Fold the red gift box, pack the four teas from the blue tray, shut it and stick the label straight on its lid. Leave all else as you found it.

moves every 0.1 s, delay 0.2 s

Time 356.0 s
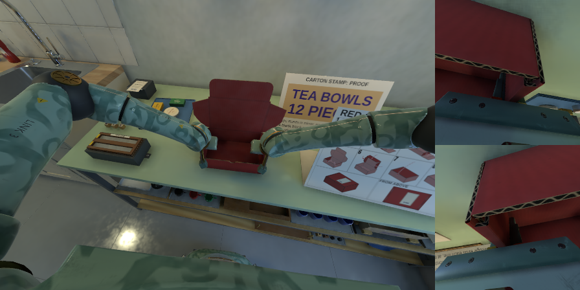C551 R545631347506588547401500512009e596542296 L484631354506586550401501511009e424541315 E506552

R500501500 Le495515498
hold
hold
hold
L498508499
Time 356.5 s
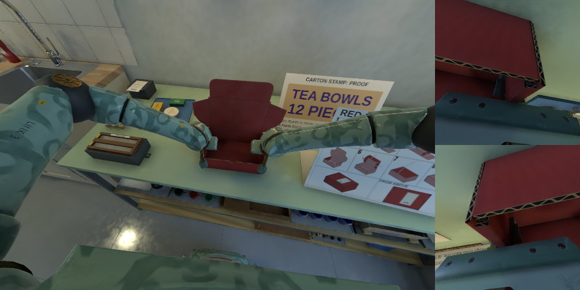C551 R545631347506588547401500512009e596542296 L484631354506587549401501511009e423542314 E506552

R499500500 L497503499
R496500501 L493500499
R491499501 L489497500
R484500502 L482497502
R481500502500500499521 L479497503501501498520
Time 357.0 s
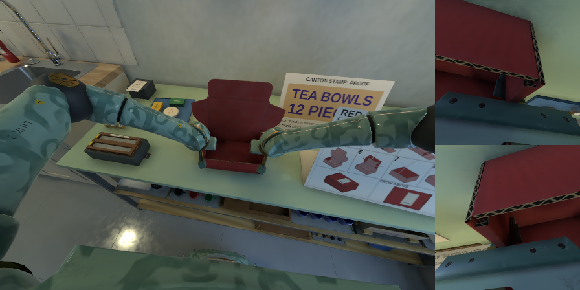C551 R543631346505588548401500512009e595542296 L482631353506587549401501511009e421542314 E506552

R486501501 L484498502
L493500501
hold
R500498499 L501497499500500500500
R499481496497500501500 L500481496496500501500
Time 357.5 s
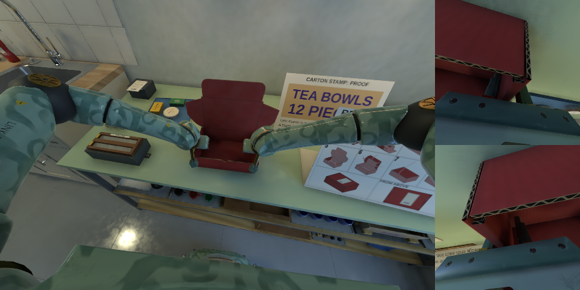C551 R538631347506588548401501512030e590543298 L476631354507587549401502511029e415541312 E506552

R498463493493500501500e506468498 L499463493491500501500e497465499
R498452489490500501500e507460496 L498453491488500502500
R499451487488499501500e507462494 L495452489486500502503
R501452484487498502500e509464491 L488458488486499502500
R502454480489496501500 L479466489488496502505
